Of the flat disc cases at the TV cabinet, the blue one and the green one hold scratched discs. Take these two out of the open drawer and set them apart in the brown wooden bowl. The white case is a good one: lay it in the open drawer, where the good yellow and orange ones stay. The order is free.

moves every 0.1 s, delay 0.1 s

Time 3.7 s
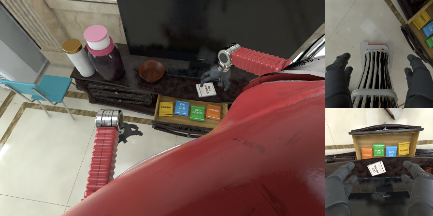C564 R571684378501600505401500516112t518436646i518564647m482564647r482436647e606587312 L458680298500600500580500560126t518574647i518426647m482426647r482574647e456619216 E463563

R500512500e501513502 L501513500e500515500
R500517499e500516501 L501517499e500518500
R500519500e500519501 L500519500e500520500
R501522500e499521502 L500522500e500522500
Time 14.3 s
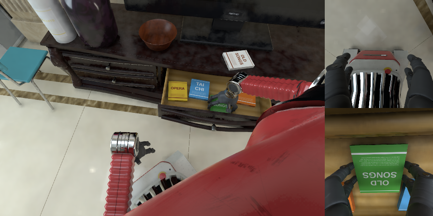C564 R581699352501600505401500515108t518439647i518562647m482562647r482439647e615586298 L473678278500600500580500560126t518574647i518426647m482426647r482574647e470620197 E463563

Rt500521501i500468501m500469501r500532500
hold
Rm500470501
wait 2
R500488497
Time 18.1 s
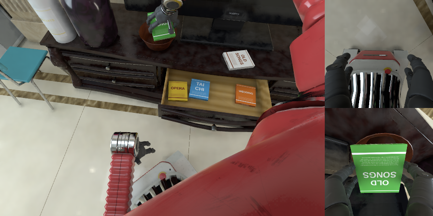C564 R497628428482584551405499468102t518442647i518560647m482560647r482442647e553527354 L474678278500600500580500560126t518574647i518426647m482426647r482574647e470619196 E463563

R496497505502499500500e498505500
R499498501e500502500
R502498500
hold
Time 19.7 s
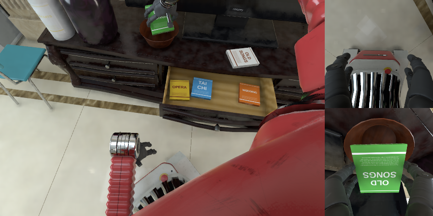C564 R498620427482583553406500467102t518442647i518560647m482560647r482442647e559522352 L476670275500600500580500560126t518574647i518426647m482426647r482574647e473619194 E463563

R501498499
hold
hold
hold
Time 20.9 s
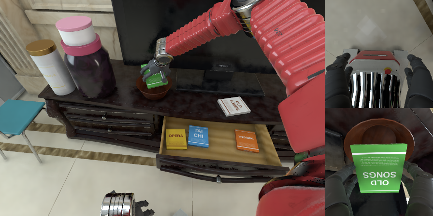C543 R489626421479583552407500462102t518442647i518560647m482560647r482442647e553529349 L474676269500600500577500564126t518574647i518426647m482426647r482574647e475626187 E460543

hold
hold
hold
hold
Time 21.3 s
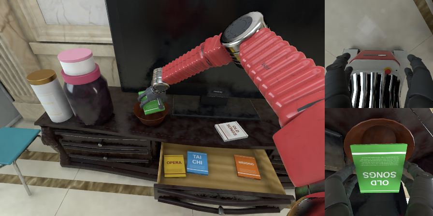C539 R487628420478583552408500461102t518442647i518560647m482560647r482442647e552530349 L473678268500600500576500565126t518574647i518426647m482426647r482574647e475628186 E460539

hold
hold
R500497500 L501501499
R500496500e503502501 L501505499e500507499
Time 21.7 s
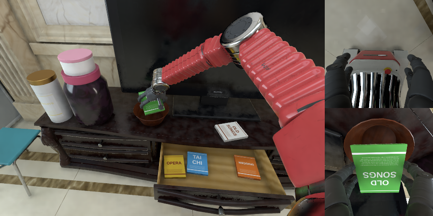C539 R487628420478583552408500461102t518442647i518560647m482560647r482442647e552530349 L473678268500600500576500565126t518574647i518426647m482426647r482574647e475628186 E460539

Re506504502 L501510499e500513500
Re508506502 L500514499e500516500
Re508506502 L500514500500500500500e500516500
Re508507502 L501516499e500517500
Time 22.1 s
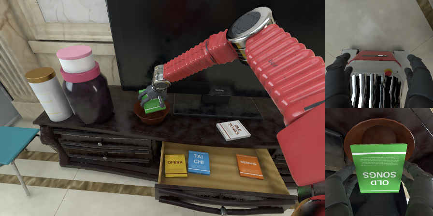C539 R488622418478583552408500461102t518442647i518560647m482560647r482442647e557527348 L475678265500600500576500565126t518574647i518426647m482426647r482574647e477628184 E460539

Re508508502 L500516500e499518500
R500498500e507508502 L500513500e499516500
R501499500e505507501 L500509500e500512500
Re502505501 L500506501e500508500
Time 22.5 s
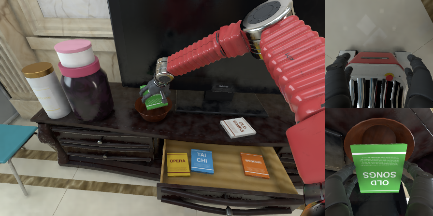C539 R491614415478583552408500461102t518442647i518560647m482560647r482442647e562522346 L478677262500600499576500565126t518574647i518426647m482426647r482574647e479627181 E460539

L499502501
hold
L500498500
hold
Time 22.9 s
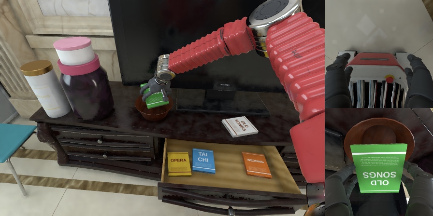C539 R491613415478583552408500461102t518442647i518560647m482560647r482442647e563521346 L478676262500600500576500565126t518574647i518426647m482426647r482574647e480626181 E460539

R500499499
R500500499
R499506502
R498514504
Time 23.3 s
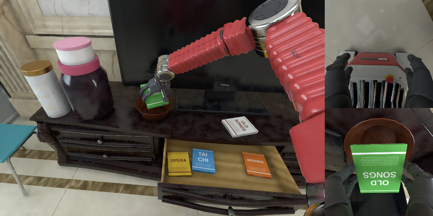C539 R491613415478583552408500461102t518442647i518560647m482560647r482442647e562522346 L478676262500600500576500565126t518574647i518426647m482426647r482574647e480626181 E460539

R498518505
R498518505
R498518506
R497518506
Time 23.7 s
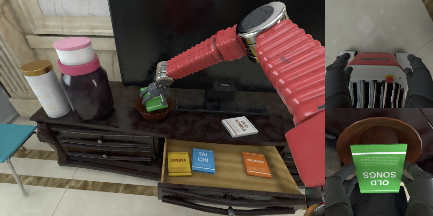C539 R490622417479583551408500461102t518442647i518560647m482560647r482442647e557527347 L478676262500600500576500565126t518574647i518426647m482426647r482574647e480626181 E460539

R497516505
R498514504
R498513504
R499510504
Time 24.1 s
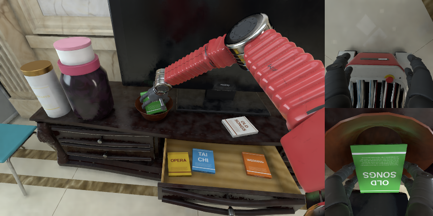C539 R489630420479583551408500461102t518442647i518560647m482560647r482442647e553532348 L478676262500600500576500565126t518574647i518426647m482426647r482574647e480626181 E460539

R500505502
R500500501
hold
hold
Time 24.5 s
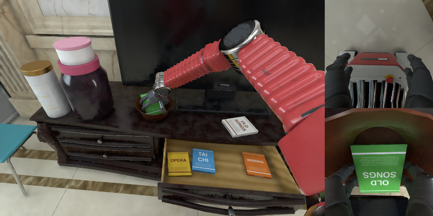C539 R489632421478583552408500461102t518442647i518560647m482560647r482442647e552533348 L478676262500600500576500565126t518574647i518426647m482426647r482574647e480626181 E460539

Rt500513501i500477502m500477502r500523501
Rt500504500i500492501m500492501r500508501
Rt500499500i500501500m500501500r500499500
hold
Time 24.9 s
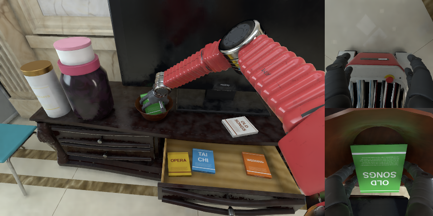C539 R489632421478583552408500461104t518441647i518561647m482561647r482441647e552533348 L478676262500600499576500565126t518574647i518426647m482426647r482574647e480626181 E460539

hold
Rt500500501i500500501m500500501r500500501
Rt500498500i500502500m500502500r500498500
Rt500493500i500506500m500506500r500494500
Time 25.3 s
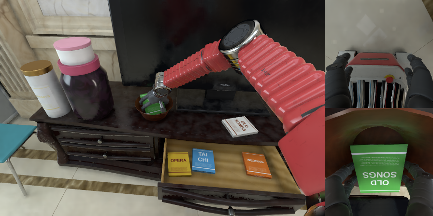C539 R489632421478583552408500461109t518439647i518563647m482563647r482439647e552533348 L478676262500600499576500565126t518574647i518426647m482426647r482574647e480626181 E460539

Ri500506500m500506500r500494500
R500499499i500504500m500504500
Ri500499500m500500499
Ri500498500m500498500
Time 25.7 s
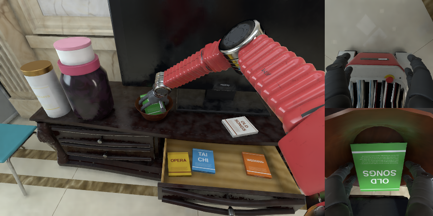C539 R489632421478583552408500461121t518432647i518569647m482569647r482432647e551533348 L478676262500600500576500565126t518574647i518426647m482426647r482574647e480626181 E460539

R501497499
R502489497
R503481494
R504474490
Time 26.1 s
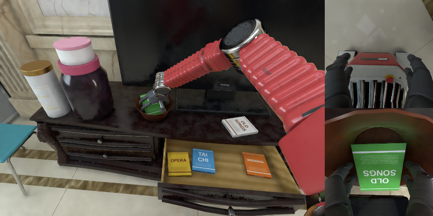C539 R489630420478583552408500461119t518432647i518567647m482567647r482432647e554530348 L478676262500600499576500565126t518574647i518426647m482426647r482574647e480626181 E460539

R506472485
R508470481
R509471480
R507477484
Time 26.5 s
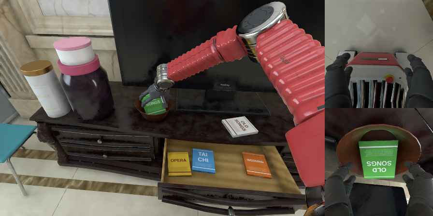C539 R492618413478583552408500461119t518432647i518567647m482567647r482432647e563522346 L478676262500600499576500565126t518574647i518426647m482426647r482574647e480626181 E460539

R505485489
R502492494
R501496498
hold
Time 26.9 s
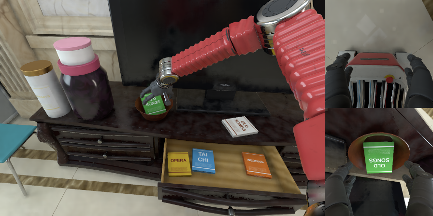C539 R493613409478583552408500461119t518432647i518567647m482567647r482432647e567519345 L478676262500600499576500565126t518574647i518426647m482426647r482574647e480626181 E460539

hold
R507500491499502500500t500501500i500499500m500499500e509503499
R515502480499505500500t500504500i500497500m500497500r500503500
R523504470499507500500t500505501i500493502m500493502r500507502
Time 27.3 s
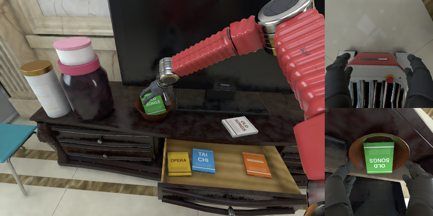C539 R496613406480583551407500464118t518433647i518567647m482567647r482432647e571520344 L478676262500600499576500565126t518574647i518426647m482426647r482574647e480626181 E460539

R526505464498508500500t500500499i500500499m500500499r500500499
R530507459497510500500t500500499i500500499m500500499r500501499
R531507458498510499500t500505501i500492501m500491501r500508501
R531507460498510499500t500500499i500501500m500501500r500499500e530511491
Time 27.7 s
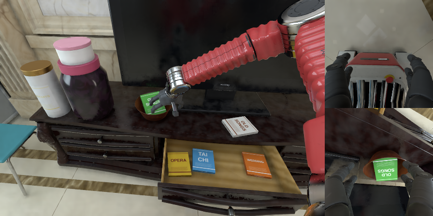C539 R508616391486585551403499476113t518435647i518564647m482564647r482436647e583521341 L478676262500600499576500565126t518574647i518426647m482426647r482574647e480626181 E460539

R531507459497510500500t500499500m500502500r500499500
R531507459497510500500t500498499m500505499r500496499
R531507459498510499500i500502499
R531508460498510499500
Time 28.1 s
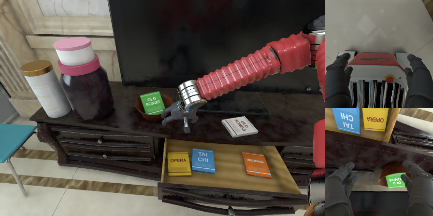C539 R521620373494586550400499491113t518436647i518564647m482564647r482436647e596527336 L478676262500600499576500565126t518574647i518426647m482426647r482574647e480626181 E460539

R532509460497510499500
R532514463497511499500
R532520467497512499500
R530529477498509500500
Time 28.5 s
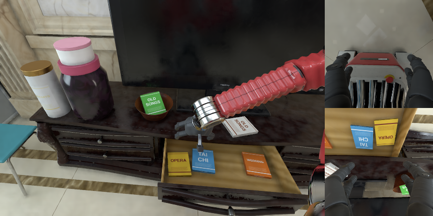C539 R535626356503588547400499507112t518436647i518564647m482564647r482436647e607536330 L478676262500600499576500565126t518574647i518426647m482426647r482574647e480626181 E460539

R528538487499506500500
R523542500e494506504
R519546509e483502513
R515546515e474501519
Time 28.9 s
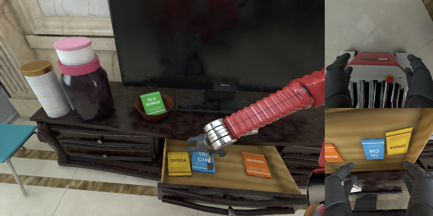C539 R546643353506589545401500515112t518436647i518564647m482564647r482436647e606539331 L478676262500600500576500565126t518574647i518426647m482426647r482574647e480626181 E460539

R512546518
R510543519e463506522
R509539517e462508520
R507529513e470508514
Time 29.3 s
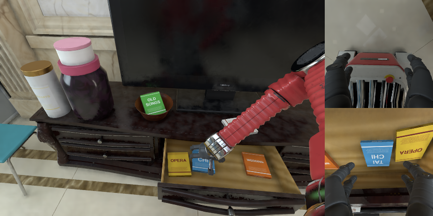C539 R552663361507589545401500514112t518436647i518564647m482564647r482436647e590542340 L478676262500600500576500565126t518574647i518426647m482426647r482574647e480626181 E460539

R505519508e481507508
R502508504
hold
R500498500
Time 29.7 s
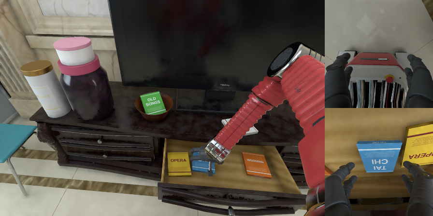C539 R553671364506589545401500514112t518436647i518564647m482564647r482436647e585544342 L478676262500600499576500565126t518574647i518426647m482426647r482574647e480626181 E460539

hold
R501499500
R501503503
R500507507e486503505
R500508509e483502506
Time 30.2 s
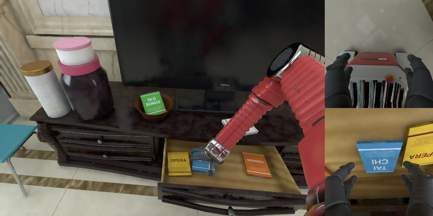C539 R554672365506589545401500514112t518436647i518564647m482564647r482436647e582545343 L478676262500600500576500565126t518574647i518426647m482426647r482574647e480626181 E460539

R500508508e485503505
R502509507e490506503
R501509507
R501509507e486505503
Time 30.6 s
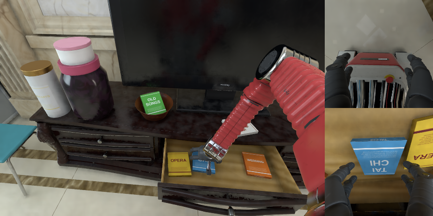C539 R554676369506589545401500514112t518436647i518564647m482564647r482436647e578547344 L478676262500600499576500565126t518574647i518426647m482426647r482574647e480626181 E460539

R501509507e478504505
R501509506e472503506
R501508505e467502506
R500503503e477500504
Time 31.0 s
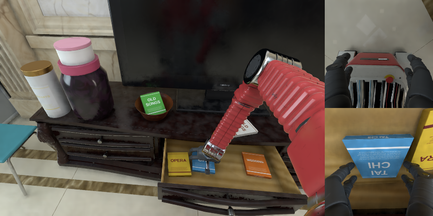C539 R554681371506589545401500514112t518436647i518564647m482564647r482436647e566548347 L478677262500600499576500565126t518574647i518426647m482426647r482574647e480626181 E460539

hold
R501499500
hold
Rt500503500i500498500m500499500r500501500
